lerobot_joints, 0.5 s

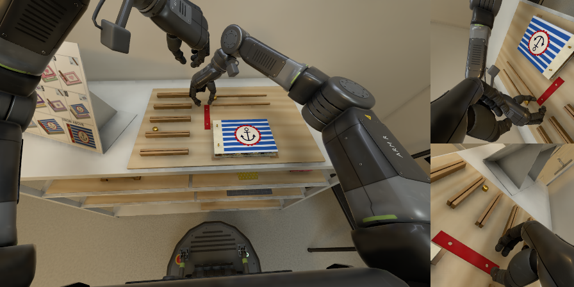R joints 96 14 -78 57 109 -73 -49, 597 14 902, 0 0 -100, 1 100 0, 25, tips 15 25 125, 24 66 125, 7 65 125, -10 40 66, -22 39 59. L joints 105 27 -59 100 83 -86 -29, 520 41 1093, 55 15 -82, -3 99 16, 10, tips 15 -35 124, 21 -59 126, 4 -59 125, -12 -60 122, -28 -62 109. Torso joints 197. Base. Head -3 47. Camera 144 -4 1270, 57 -4 -82, -5 -100 1
{"right_j1.pos": 95.6, "right_j2.pos": 13.5, "right_j3.pos": -78.1, "right_j4.pos": 57.3, "right_j5.pos": 108.7, "right_j6.pos": -72.6, "right_j7.pos": -49.1, "right_grip.pos": 26, "right_thumb_x.pos": 14.9, "right_thumb_y.pos": 25.4, "right_thumb_z.pos": 124.6, "right_index_x.pos": 23.9, "right_index_y.pos": 65.8, "right_index_z.pos": 125.3, "right_middle_x.pos": 6.7, "right_middle_y.pos": 65.0, "right_middle_z.pos": 125.3, "right_ring_x.pos": -10.1, "right_ring_y.pos": 40.1, "right_ring_z.pos": 65.8, "right_little_x.pos": -21.9, "right_little_y.pos": 39.3, "right_little_z.pos": 59.1, "left_j1.pos": 105.0, "left_j2.pos": 27.2, "left_j3.pos": -59.2, "left_j4.pos": 99.8, "left_j5.pos": 82.6, "left_j6.pos": -85.9, "left_j7.pos": -29.2, "left_grip.pos": 10, "left_thumb_x.pos": 15.0, "left_thumb_y.pos": -34.7, "left_thumb_z.pos": 124.2, "left_index_x.pos": 21.0, "left_index_y.pos": -59.3, "left_index_z.pos": 125.6, "left_middle_x.pos": 4.1, "left_middle_y.pos": -59.2, "left_middle_z.pos": 125.0, "left_ring_x.pos": -12.4, "left_ring_y.pos": -60.0, "left_ring_z.pos": 121.7, "left_little_x.pos": -27.8, "left_little_y.pos": -61.9, "left_little_z.pos": 109.3, "t1.pos": 197.4, "forward.pos": 0.0, "left.pos": 0.0, "turn_left.pos": 0.0, "pan.pos": -3.1, "tilt.pos": 47.0}

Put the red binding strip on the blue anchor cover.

{"right_j1.pos": 96.7, "right_j2.pos": 20.4, "right_j3.pos": -79.2, "right_j4.pos": 73.2, "right_j5.pos": 108.2, "right_j6.pos": -69.9, "right_j7.pos": -39.5, "right_grip.pos": 23, "right_thumb_x.pos": 15.0, "right_thumb_y.pos": 28.5, "right_thumb_z.pos": 124.4, "right_index_x.pos": 23.8, "right_index_y.pos": 65.5, "right_index_z.pos": 125.2, "right_middle_x.pos": 6.7, "right_middle_y.pos": 65.1, "right_middle_z.pos": 125.3, "right_ring_x.pos": -10.1, "right_ring_y.pos": 40.1, "right_ring_z.pos": 65.8, "right_little_x.pos": -20.9, "right_little_y.pos": 39.3, "right_little_z.pos": 60.1, "left_j1.pos": 105.0, "left_j2.pos": 27.2, "left_j3.pos": -59.2, "left_j4.pos": 99.7, "left_j5.pos": 82.7, "left_j6.pos": -85.8, "left_j7.pos": -29.2, "left_grip.pos": 10, "left_thumb_x.pos": 15.0, "left_thumb_y.pos": -34.9, "left_thumb_z.pos": 124.1, "left_index_x.pos": 21.0, "left_index_y.pos": -58.6, "left_index_z.pos": 124.9, "left_middle_x.pos": 4.1, "left_middle_y.pos": -59.1, "left_middle_z.pos": 125.4, "left_ring_x.pos": -12.5, "left_ring_y.pos": -59.7, "left_ring_z.pos": 121.8, "left_little_x.pos": -27.7, "left_little_y.pos": -61.8, "left_little_z.pos": 109.3, "t1.pos": 197.2, "forward.pos": 0.0, "left.pos": 0.0, "turn_left.pos": 0.0, "pan.pos": -3.1, "tilt.pos": 47.0}
